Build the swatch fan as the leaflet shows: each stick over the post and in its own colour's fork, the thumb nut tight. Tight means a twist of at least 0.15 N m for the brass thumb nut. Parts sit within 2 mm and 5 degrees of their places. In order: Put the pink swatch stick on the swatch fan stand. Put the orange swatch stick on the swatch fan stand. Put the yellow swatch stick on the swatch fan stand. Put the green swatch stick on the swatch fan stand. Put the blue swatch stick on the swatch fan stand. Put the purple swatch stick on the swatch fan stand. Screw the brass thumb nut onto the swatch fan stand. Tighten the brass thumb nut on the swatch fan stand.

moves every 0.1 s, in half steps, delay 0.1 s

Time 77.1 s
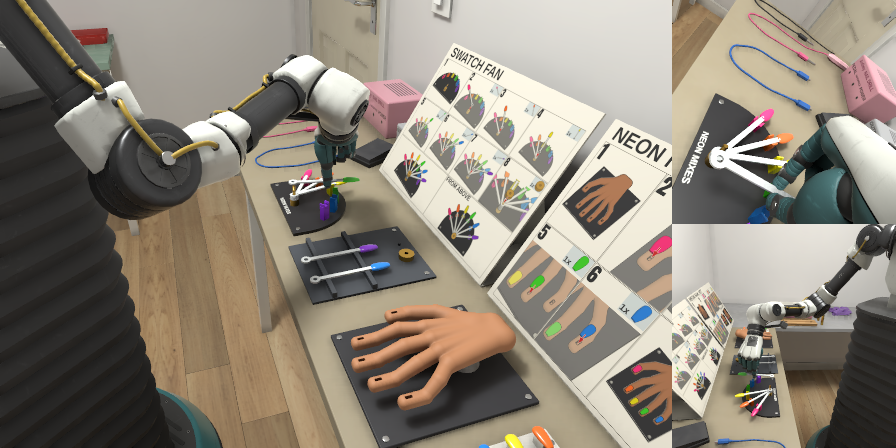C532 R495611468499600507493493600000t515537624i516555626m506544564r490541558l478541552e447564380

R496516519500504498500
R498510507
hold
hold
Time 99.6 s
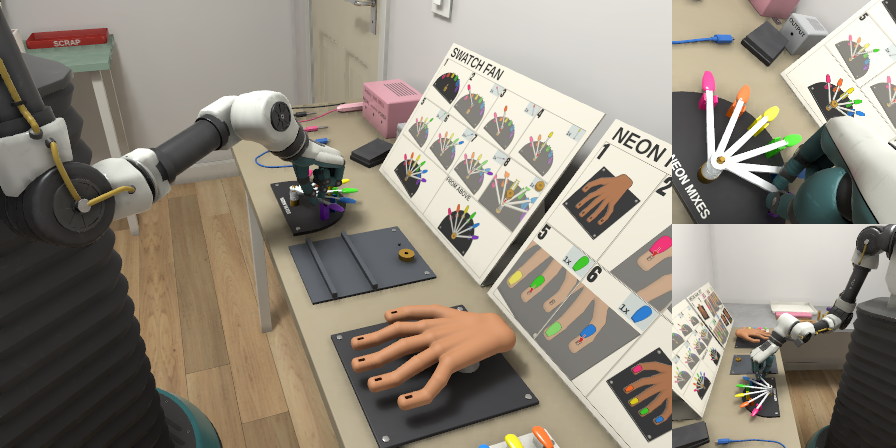C532 R491618461505600504571494570000t515538625i516556626m507544565r490542557l479541552e420575381

R500504500
hold
hold
hold
R498500500
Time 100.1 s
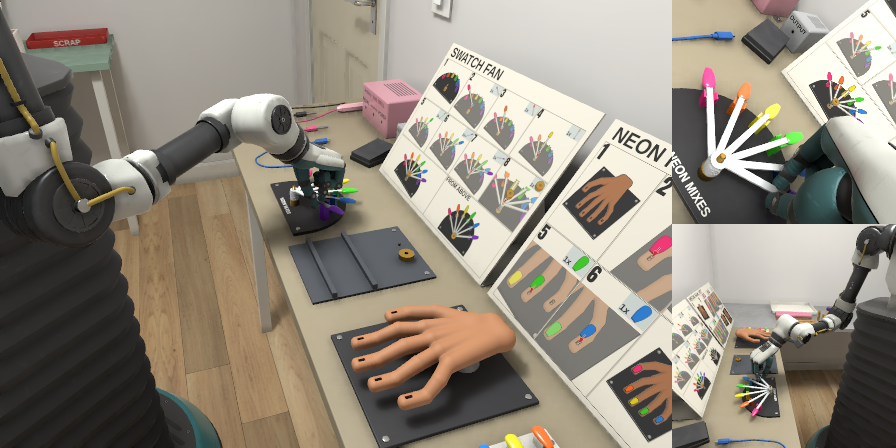C532 R491619461505600504571494570000t515538625i516555626m507544565r490542557l479541552e420575381

R496502501
R494502501
R495500503
R495500503
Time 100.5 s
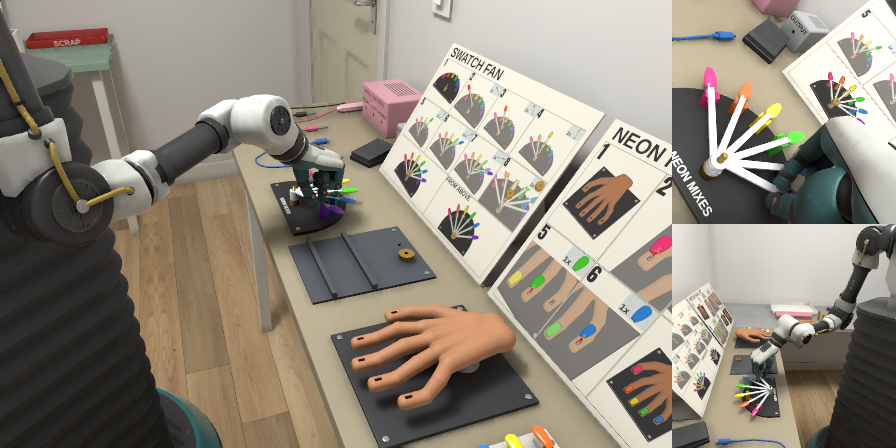C532 R491619461505600504571494570000t515538625i516555626m507544565r490542557l479541552e419575381

Rt501507498i501494498
R497500503t501502499i501498499
R499498502t501499500i500501500
R500496500t501496500i500503500
R502494500t500495500i499505500
R500488500t500494499i499505499m500499503r500499504l500499503
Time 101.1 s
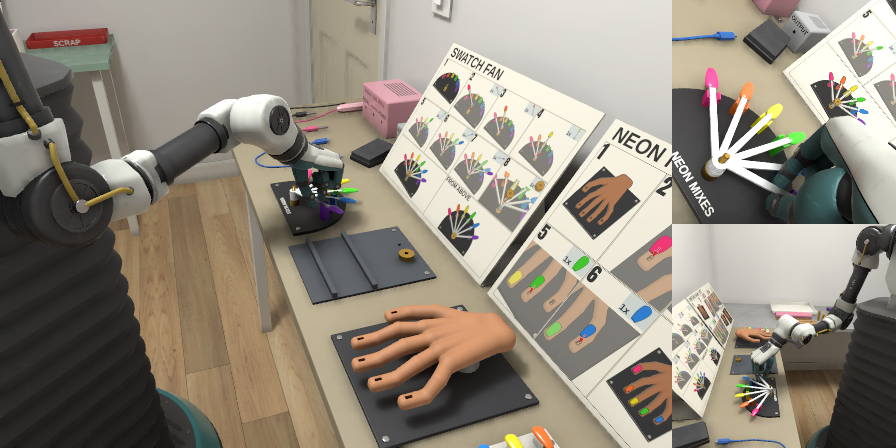C532 R491619461505600504571494570000t515537625i516557626m507544565r490542557l479541552e419575381

R500482500t500497500i499502500m500498504l500499504
R498474500t500499500m500498505l500499503
R498466500t500501500i500499500m500498504r500500502l500500502
R499454502m500500502r500500502l500500502
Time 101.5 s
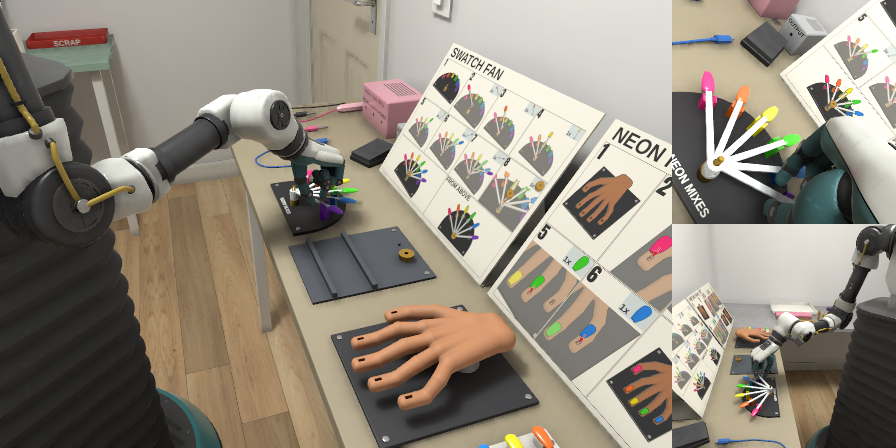C532 R491616460505600504571494570005t515532625i515561626m507542569r490541561l478540556e420574381

R499450502m499500502
R499464502m499500502r500500502
Rm500500502r500500502l501500501
Rm500501502r500500502l501500501
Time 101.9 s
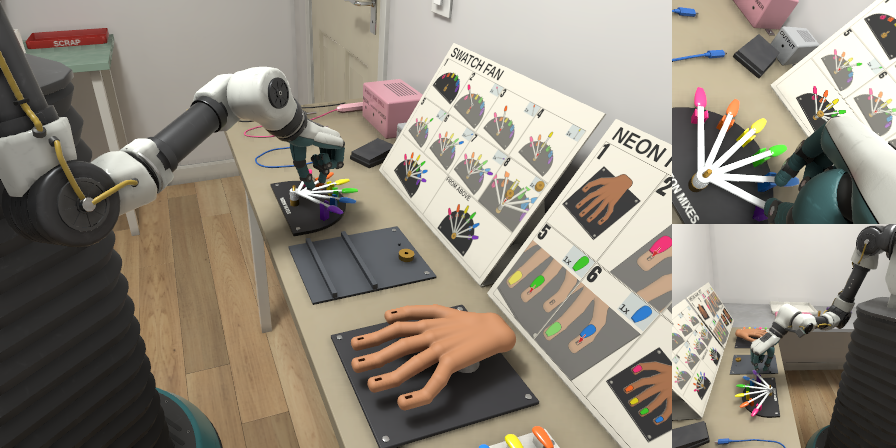C532 R491608461505600504571494570003t515533625i516560625m506542571r490541563l478540557e422574380

hold
Rr500499501l500499501
Rt500499500i500502501m500501501
Rt500490502i500513503m499501510
Rt500474502i503529502m498514535
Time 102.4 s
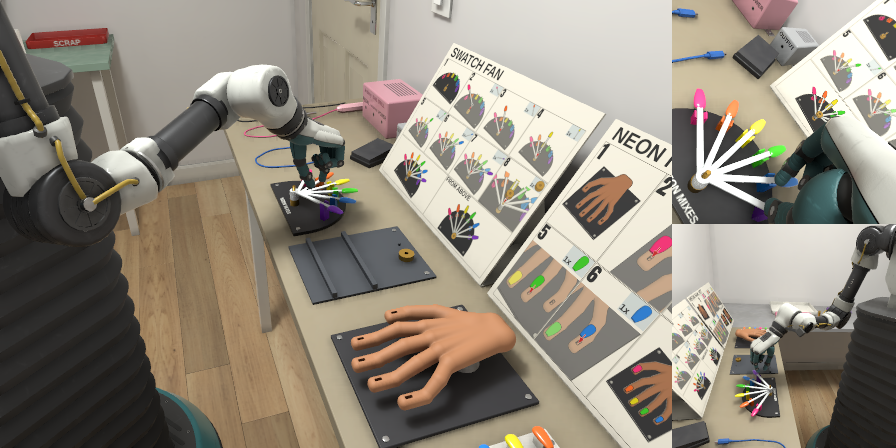C532 R491608461505600504571494570005t515532625i516562626m506543574r490540565l478539559e422574380

Rt500462499i505535499m499543548
Rt500465496i505529497m500555540r500500501
Ri506519496m502548518
Rm502527503
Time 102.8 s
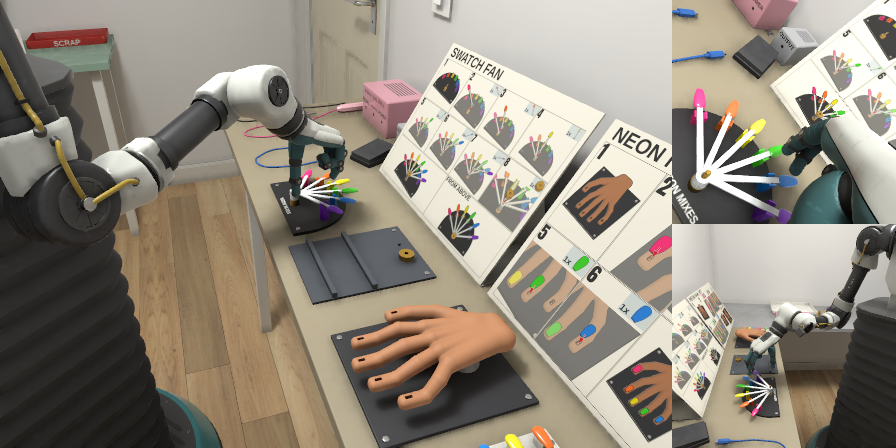C532 R491608461505600504571494570084t515494624i520599626m505588625r490540566l478539559e422574380

Rm501512499
Ri501502500
R501496498t500514502i500488502m500492500
R507492494500494500500t500518502i500483502m500488500
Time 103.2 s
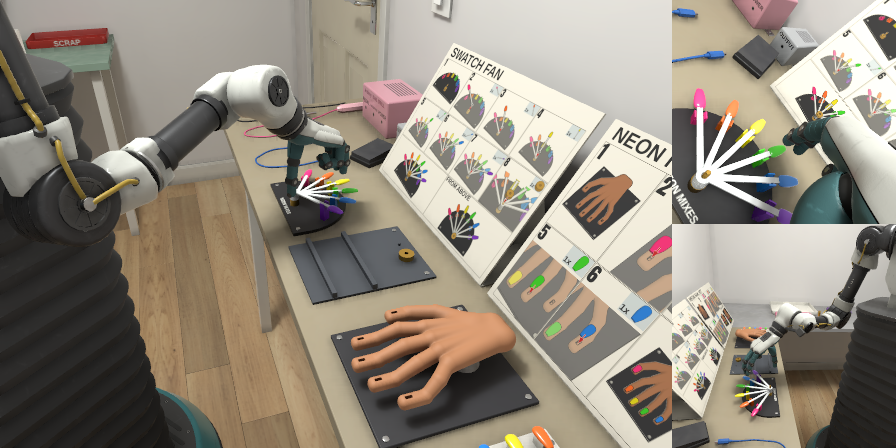C532 R491608461505600504571494570096t515489623i524606624m506605625r490540566l478539559e422574380

R515490486500488500500t500517501i500486501m500488500
R527492477498478500500t500512500i500491499m500488500
R538494468498472500500t500512500i500491499m500488500
R544496462498466500500t500513500i500490500m500488500
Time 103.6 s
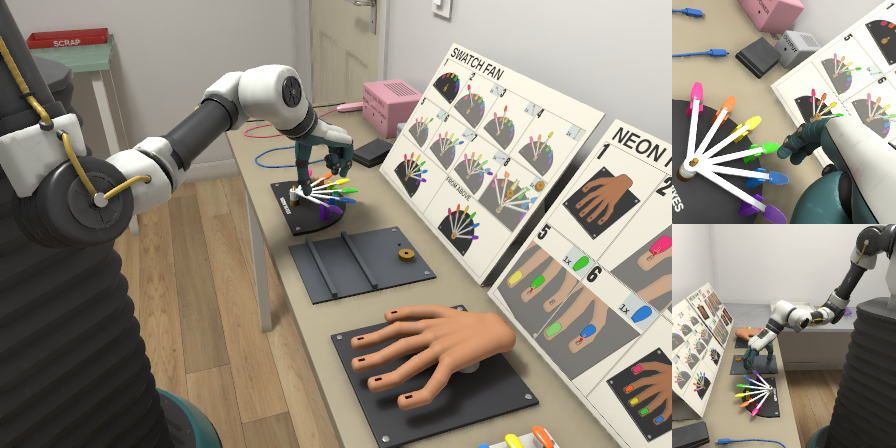C532 R495607457504600504564494577065t515509624i524587625m506590625r490540566l478539559e429571374

R546498460499464502500t500512500i500488500m500488500
R547496458498462500500t500504500i500489500m500488500
R548496460498462500500t500502500i500495500m500495500
R548496460498462500500t500502500i500496500m500495500
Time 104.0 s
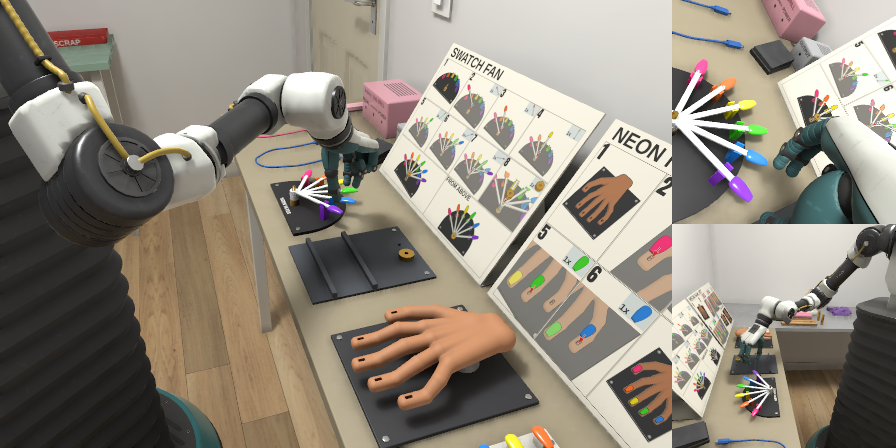C532 R504607449503600503543496590039t515520625i524574625m506574625r490540566l478539559e446558361

R550496459499462502500t501504499m500499499r500500499
R549498457498462500500t501500500i500499500m500498500
R547498458498462500500t500502500i500498500m500498500
R548500460498462500500t500499500i500499500m500499500r500500501
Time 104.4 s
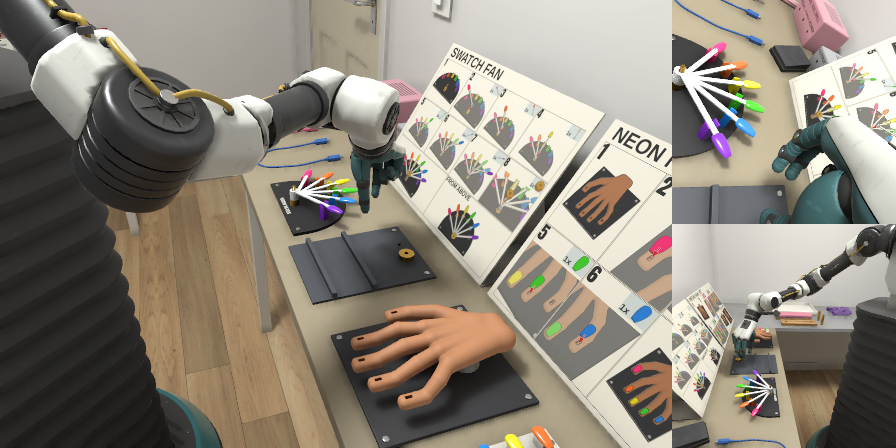C532 R514607440502600502518497598035t515522624i524572625m506572625r490540566l478539559e459544356

R548502460499462502500i501500500r500500501
R548510460498462500500i500501500
R546518460498462500500
R536532469498468500500
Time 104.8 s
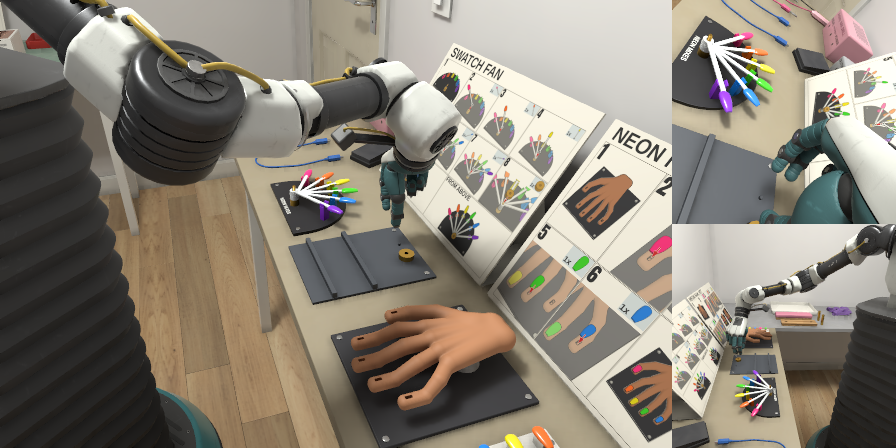C532 R525609431501600501492499600034t515522624i524571625m506571625r490540566l478539559e465540361

R523538478498476500500
R510538489
R501526496
R498512499
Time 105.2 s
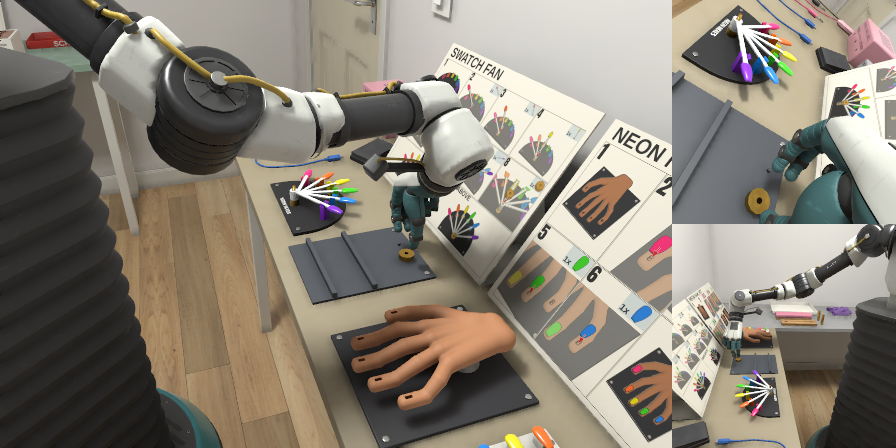C532 R529617427500600501479499598035t515522624i524571625m506571625r490540566l478539559e467544373

hold
R498496500500498500500
R498496500
hold
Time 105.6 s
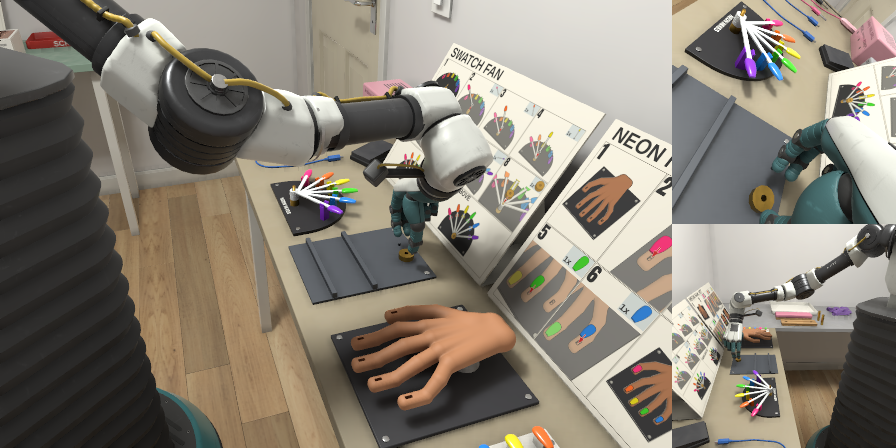C532 R529618427500600501478499598035t515522624i524571625m506571625r490540566l478539559e467545375

hold
R496504499
R496516499
R496524499
R496526501t500502500i500498500m500498500
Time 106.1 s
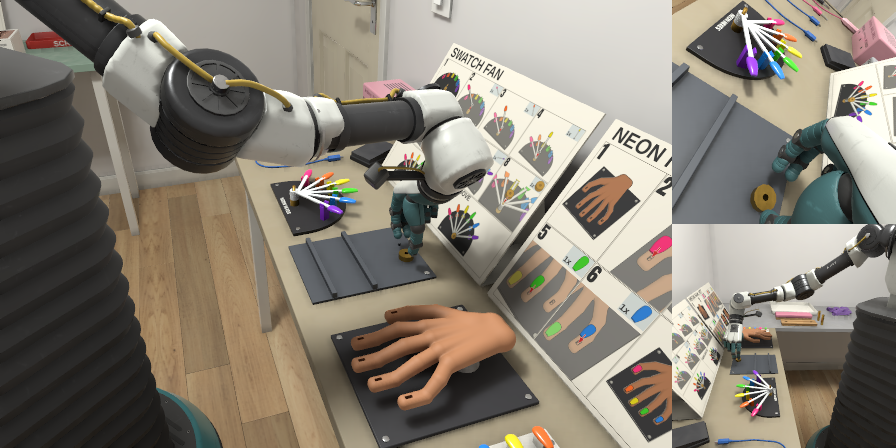C532 R529619427500600501478499598035t515522624i524571625m506571625r490540566l478539559e467546376

R498518500t500503500m500499500r500500499
R496514501t500501500
R496506501t500502500i500498500m500499500
Rt500500501i500499500
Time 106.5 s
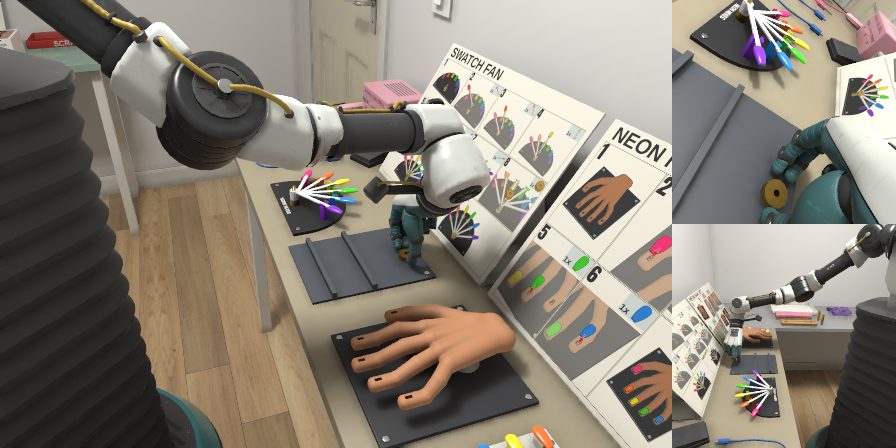C532 R529624427500600501478499597031t515524624i524570625m506570625r490540566l478539559e467547381

Rt500502500i500498500
Ri500498500m500498500r500500501
Rt500505500i500495500m500496500
Ri500495500m500496500
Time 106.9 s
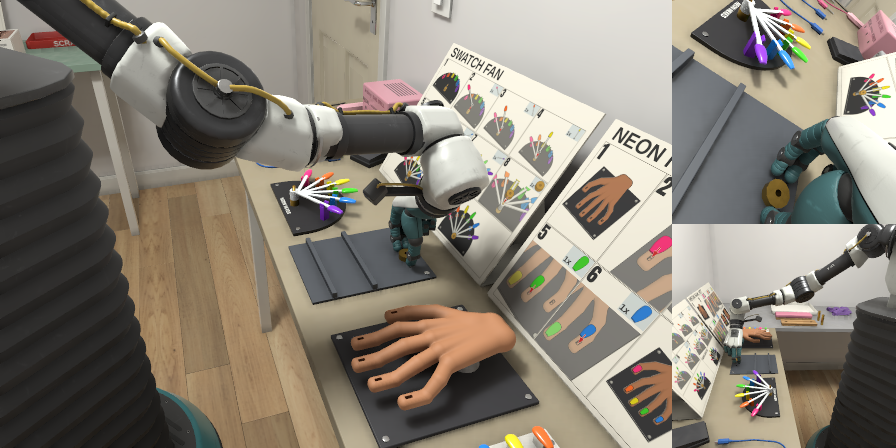C532 R529625427500600500478499598029t515525624i524568625m506569625r490540566l478539559e467547381

Ri500495500m500496500
Rt500506500i500495500m500496501
Rt500501500i500499500m500496501
Rm500495500
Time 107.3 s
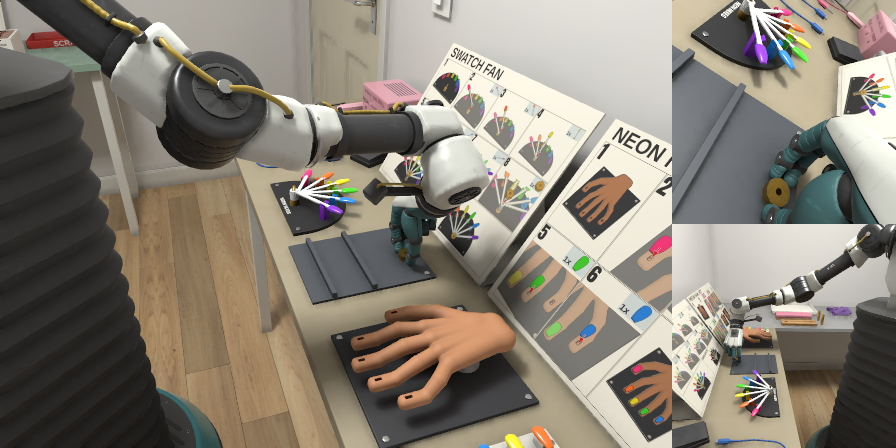C532 R529625427500600500478500598021t515527625i524563626m506564625r490540566l478539559e467547381

Rt500504499i500497499m500499499
Rt500509498i499495499m500498499r500500499
Rt501514497i499493498m500496498r500500497l501501498
Rt501516496i499493498m500495498
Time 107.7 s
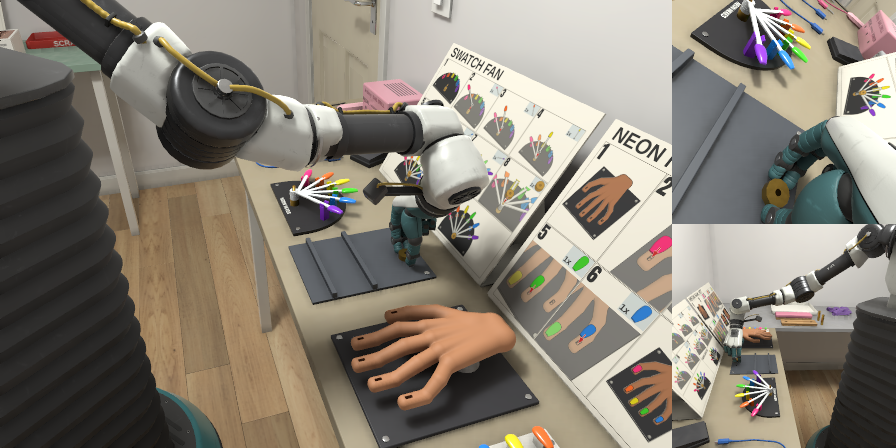C532 R529625427500600500478500598020t515527625i524562626m506562626r490540566l478539559e467547381

Rt501515496r500500497l501501497
Rr500500497
Rm500494498r500500497l500500498
Rr500500497l500500498
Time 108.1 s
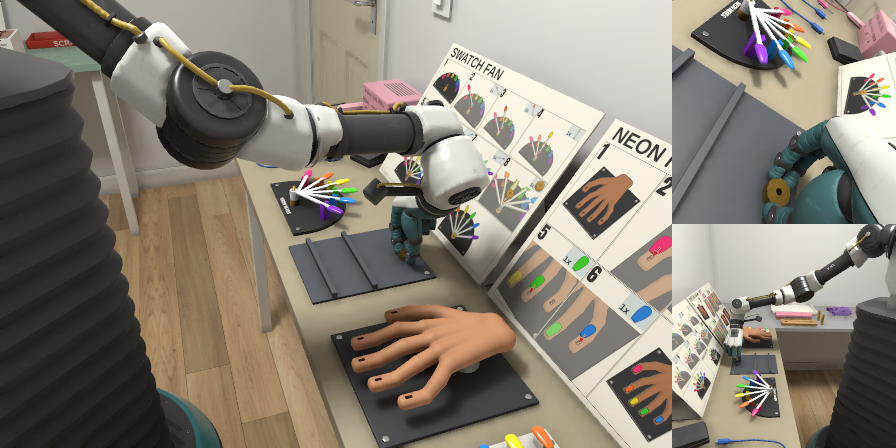C532 R529625427500600500478500598018t515529625i524562626m506562625r490540562l479540556e467547381

hold
R496492501r500501497l500501498
R498478500
R495456503
R480434517500494498500t502513497i498493498m499494497r500501498l500501498
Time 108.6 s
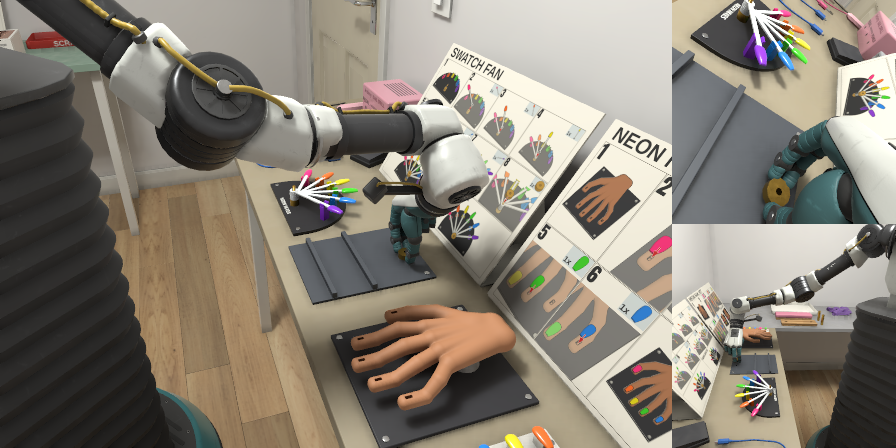C532 R529624427500600500478499598018t515529625i524562626m507562626r490541559l478541553e467547380

R457426533500486500500
R433438555500476500500
R418460569500470500500r500501499
R408480580500466500500
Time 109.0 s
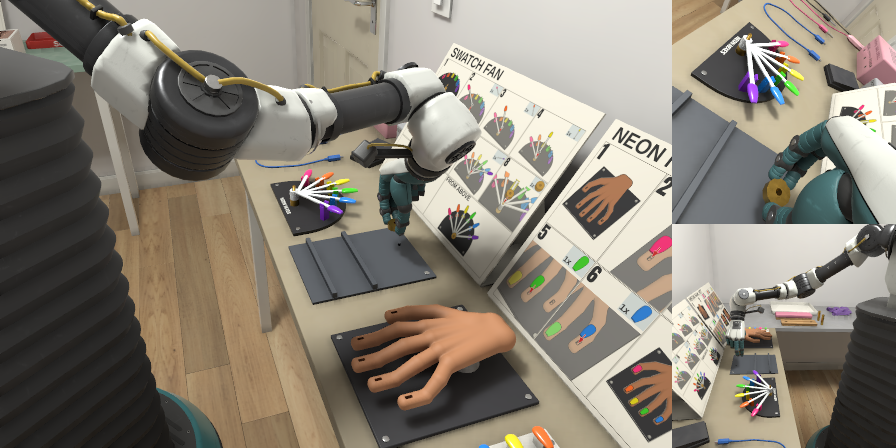C532 R522612433500600500470500595018t515529625i524562626m506562625r490541557l478542551e466545371

R406490580500466502500
R409496582500466502500
R407498582500464502500
R407496582500464500500
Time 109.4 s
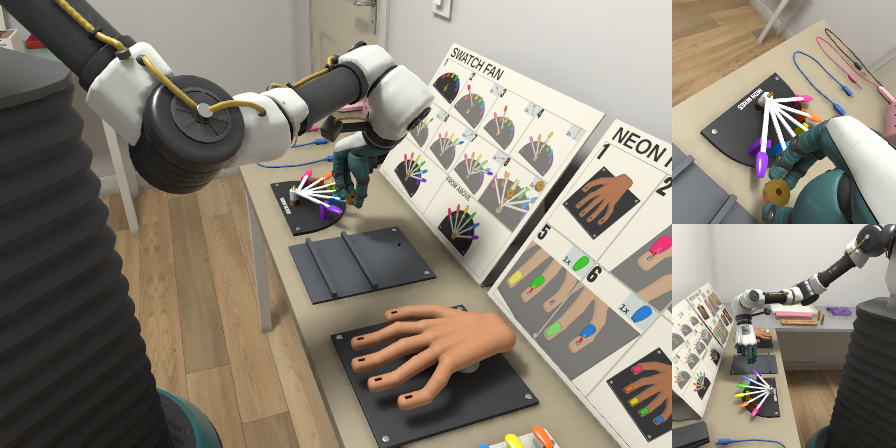C532 R505609449500600500449500586018t515529625i524562626m506562625r490542556l478542551e461553377

R408496580500466500500
R413498575500468500500
R423502566500472500500
R445510546500480500500
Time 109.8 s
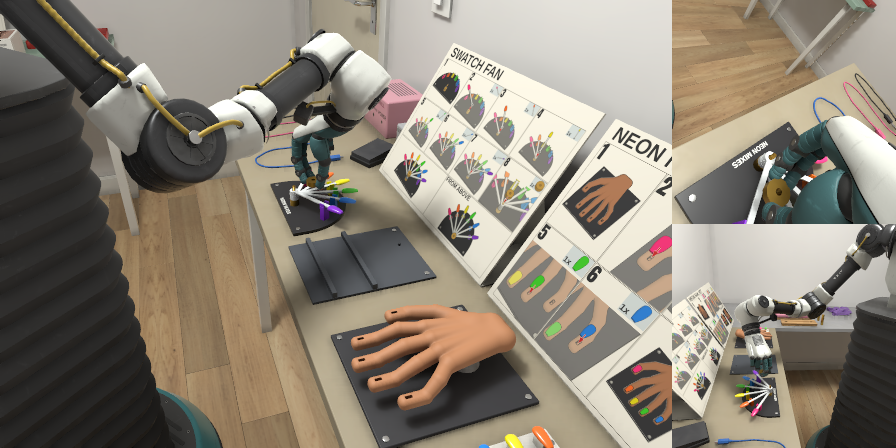C532 R487609465500600500430500571018t515529625i524562626m506562625r490542556l478542551e451563393

R467516526500488500500
R488512509
hold
hold
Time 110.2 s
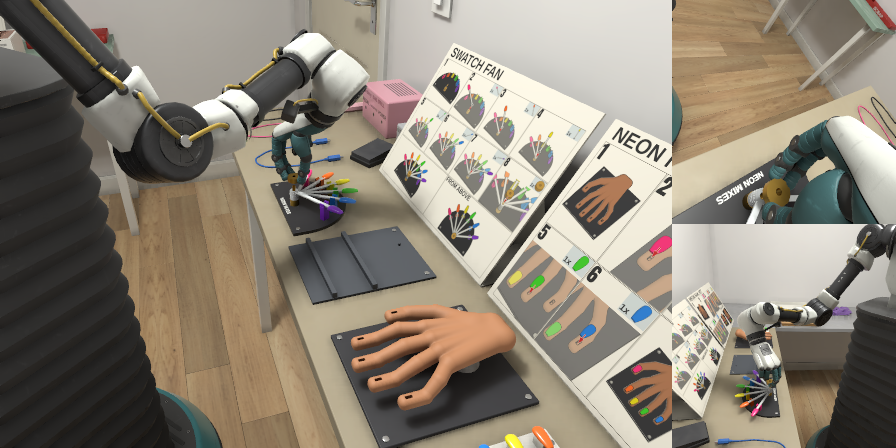C532 R480612471500600500423500564018t515529625i524562626m506562625r490542556l478542551e446566402

hold
hold
R496498499
R494498499
R494500499
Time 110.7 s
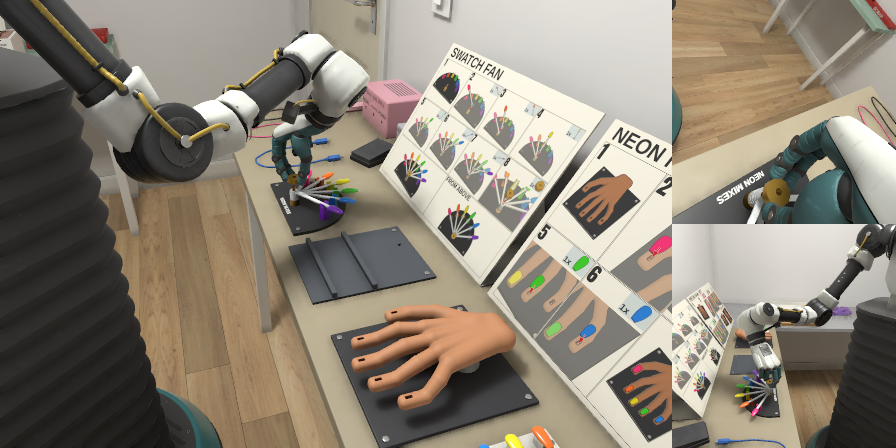C532 R480612471500600500423500564018t515529625i524562626m506562625r490542556l478542551e446566402

R496504501
R498506500
R498506500
R498504500
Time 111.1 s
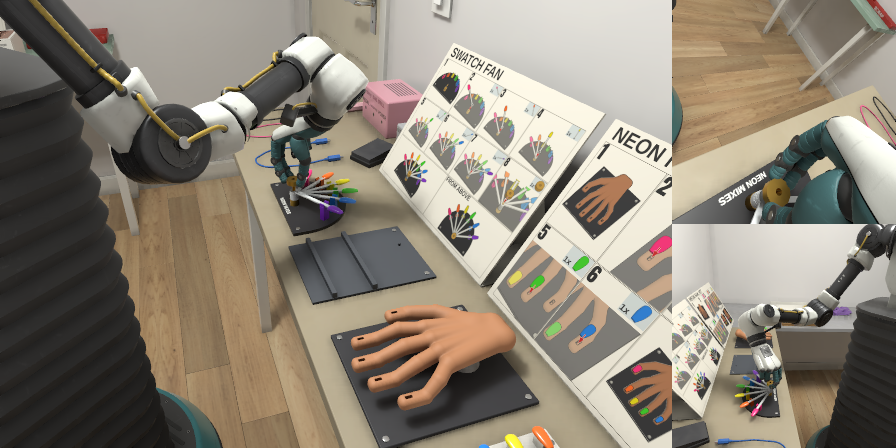C532 R479614471500600500423500564018t515529625i524562626m506562625r490542556l478542551e445566402

R498506499
R498506500
R498506500
R498504500
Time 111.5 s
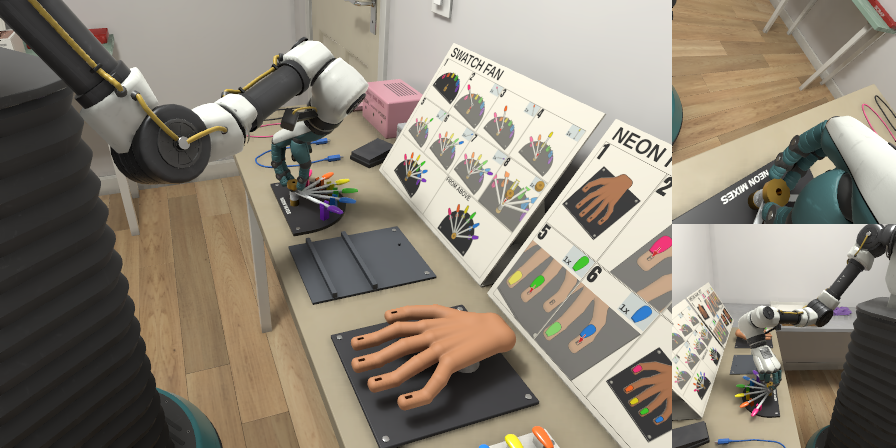C532 R479615471500600500423500564018t515528625i524562626m506562625r490542556l478542551e445566402

R498496500i499492498m500496499r499501499
hold
hold
hold
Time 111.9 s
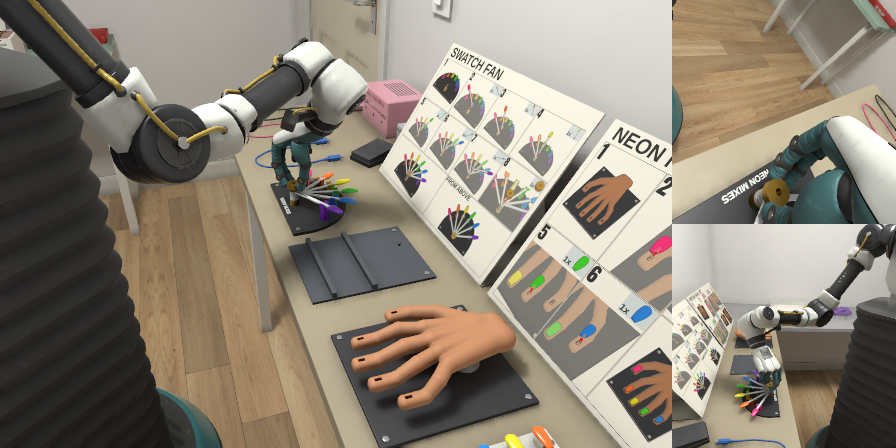C532 R479615471500600500423500564018t515528625i524562626m506562625r490543556l478542551e445566402

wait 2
Rt501511497i499494498m500497498
Rt500504499i500498499m500499499
R498498500t500499500i500501500m500501500
R497500495t500497500i500503500m500503500
R496500468t500495500i500505500m500505500
R497500445t500494500i499508500m500507500r500498504l501498503
R507498471t500498500i500506500m500505500r500499504l500499503
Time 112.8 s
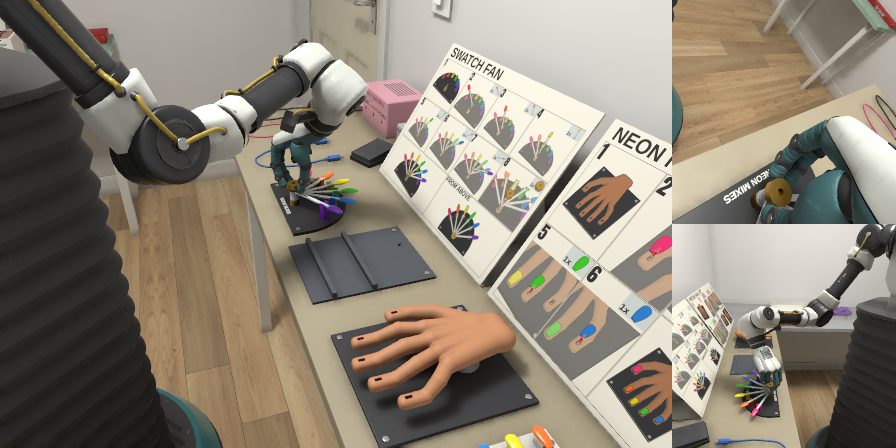C532 R479616470500600501423499564025t515525625i524565626m506567626r490543556l478542551e445566400

R521498518i500503500r500498507l501498505
R540496548m500495498l500499503
R545498551t500501500i500499500m499492498r500500504l500500502
R506498548m500492498r500500502l500500502
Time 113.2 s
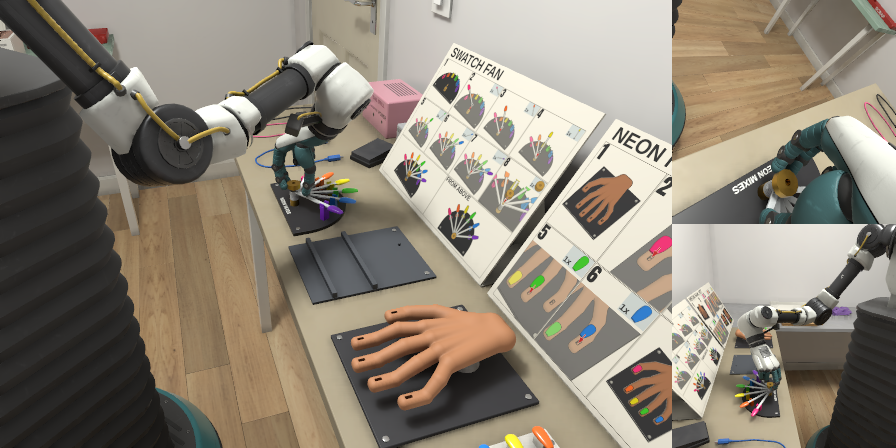C532 R482616469499600501423499564036t515523625i525574626m506575626r490541562l478540556e447565402

R456498540i498490499m500497500r500500502
R442496508500500498500i499495499r500500502
R461494475i500499500m500501501r500500502l501500501
R468496462t501501499l501500501
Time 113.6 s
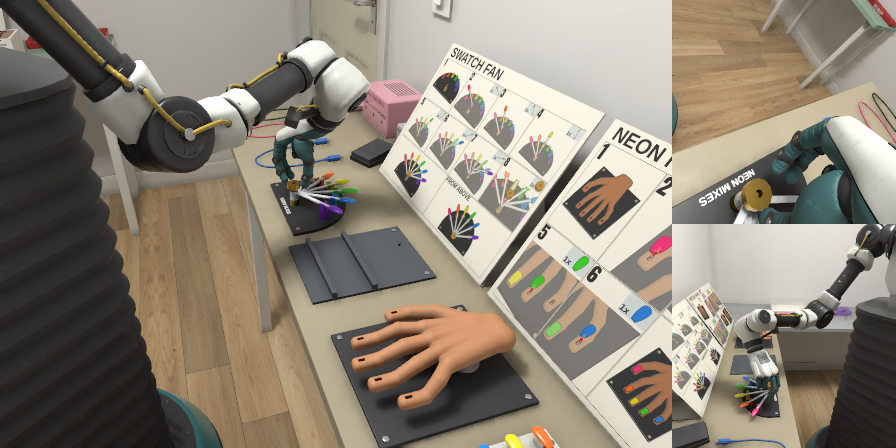C532 R479616477500600500423500564030t514523625i524568626m506569625r490541565l478540558e444566408

R465498465t506504499
R491498455t508508499i500501500l500499501
R526496444t506511499
R544496477t501504500
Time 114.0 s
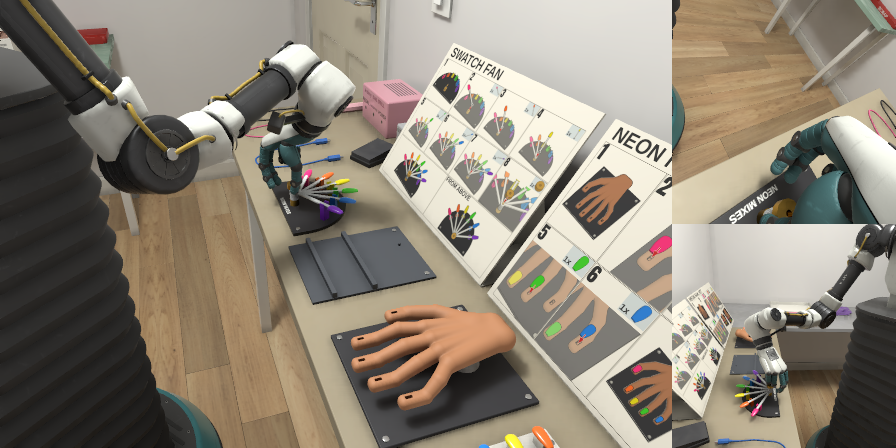C532 R475616469500600500423500564032t515522624i524569626m506569626r490541566l479539559e441568399

R539498525t499500501
R544496555t498498500
R548498554m498492498
R507498548t499499500m499492498
